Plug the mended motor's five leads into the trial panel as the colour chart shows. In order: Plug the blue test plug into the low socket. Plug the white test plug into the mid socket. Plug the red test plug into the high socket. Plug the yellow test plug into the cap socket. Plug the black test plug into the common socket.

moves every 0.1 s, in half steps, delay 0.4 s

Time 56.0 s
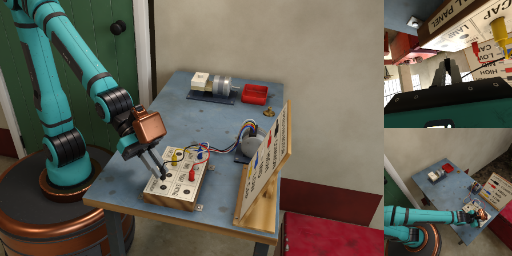C533 R481645412559552439572500569013

R500500503
hold
R500504503
R499506501
R499508501
R499508501
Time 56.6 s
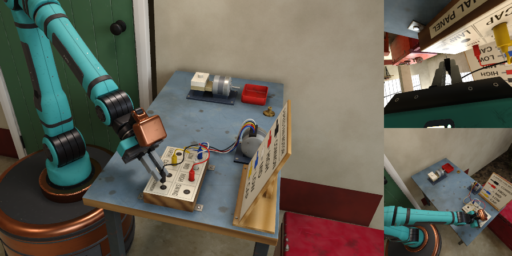C533 R482647412559552439572500570013

R499510501
R499514501
R499518501
R499522501
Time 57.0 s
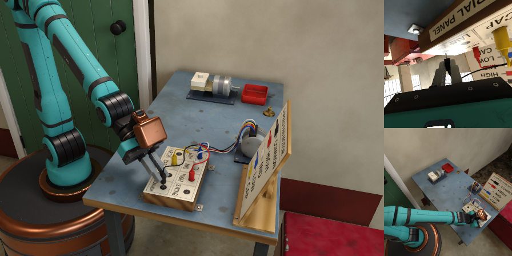C533 R482648412559552439572500570013

R499528501
R499530501
R499528501
R499528501
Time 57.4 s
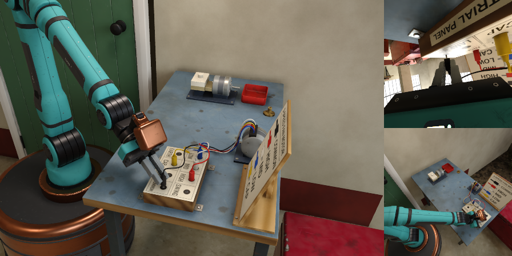C533 R482650412559552438572500570013

R499520501
R499518501
R499510501
R499500501
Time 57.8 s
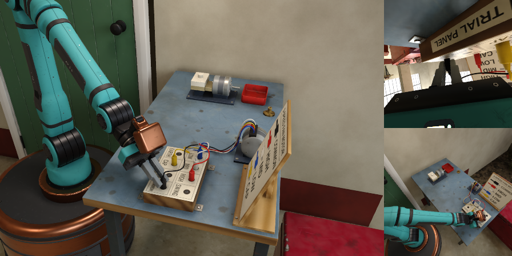C533 R482652412560550438572500569013

R499496501
hold
R499494501
hold
hold
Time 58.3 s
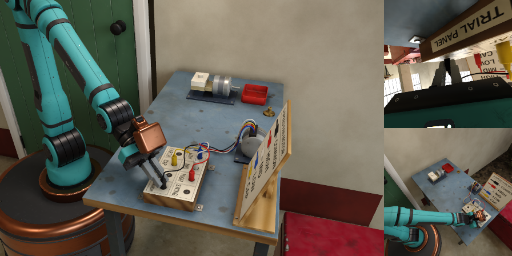C533 R482652412560551438572500570013

R499494501500500500511
hold
hold
hold
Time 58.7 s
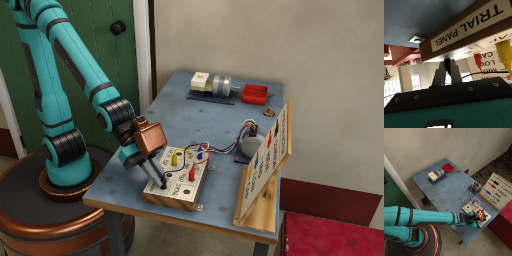C533 R482652412559552439572500570013

R496496501
R487484510501500501500
R478466523506500506500
R462440539511500511500
R450420552517500517523
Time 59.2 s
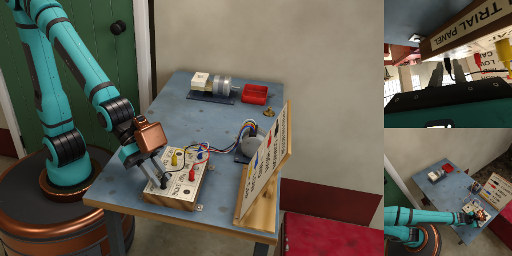C533 R482652412559552439572500570024

R441408557523500522500
R439400560526500525540
R440398562526500525527
R442400560523500522522
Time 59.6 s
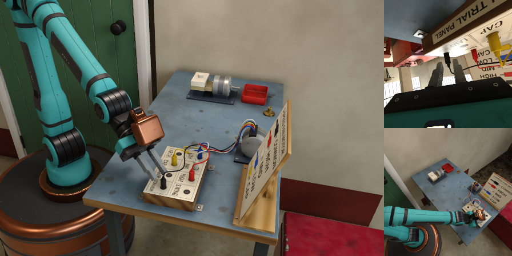C533 R477645417557558442572500570032

R448410553519500518500
R457424544514500514500
R472450529
hold
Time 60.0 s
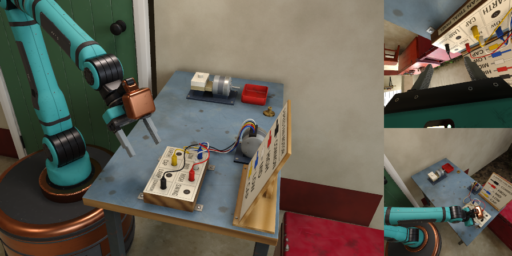C533 R467627427547574451572500570090

hold
hold
hold
hold
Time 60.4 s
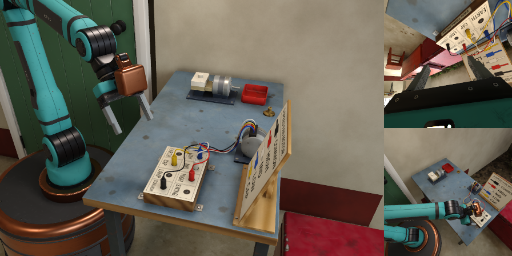C533 R462619432543578455572500570090

hold
hold
hold
hold
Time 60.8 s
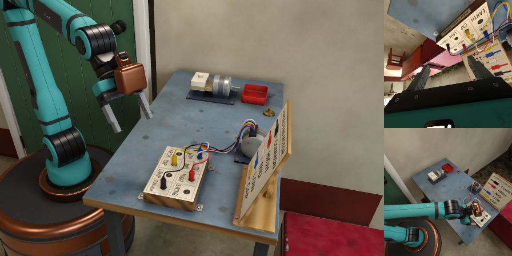C533 R462619432543578455572500570090

hold
hold
hold
hold
